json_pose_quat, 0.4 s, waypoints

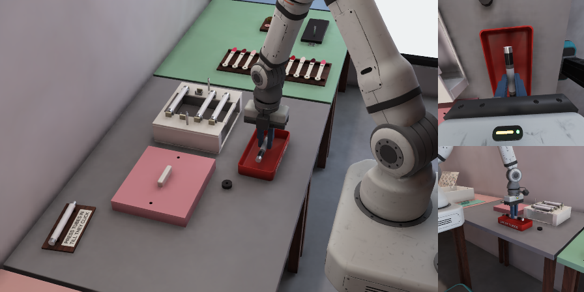R 406 -215 54, 0 0 -100, -100 1 0, 14. Base. Camera 119 924 992, 27 -73 -63, -94 -33 -2
{"arm": {"position": [0.406, -0.215, 0.054], "rotation": [0.000, -0.705, 0.710, 0.001], "gripper": 0.014}, "base": [0.000, 0.000, 0.000]}

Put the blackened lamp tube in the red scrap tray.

{"arm": {"position": [0.405, -0.216, 0.026], "gripper": 0.000}}
